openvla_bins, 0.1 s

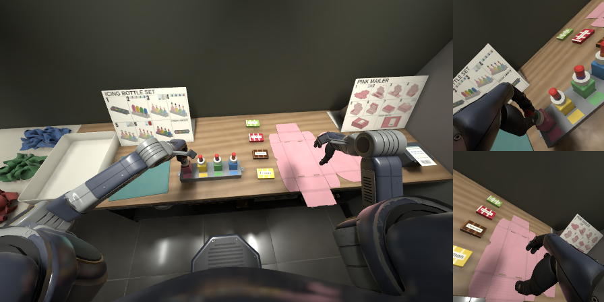R 370 9 596, 0 58 82, 18 -80 57, 68, tips 15 5 124, 24 88 125, 7 88 125, -10 41 66, -22 39 59. L -188 30 666, 0 56 83, -7 82 -56, 7, tips 15 -34 123, 21 -54 125, 5 -58 124, -10 -43 56, -22 -41 51. Base. Camera 710, 0 -58 -82

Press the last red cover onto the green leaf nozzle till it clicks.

128 128 128 128 128 128 180 128 128 128 128 128 128 128 128 128 128 128 128 128 128 128 128 127 126 128 128 128 0 127 133 132 129 126 129 128 125 129 128 128 128 128 128 128 128 128 128
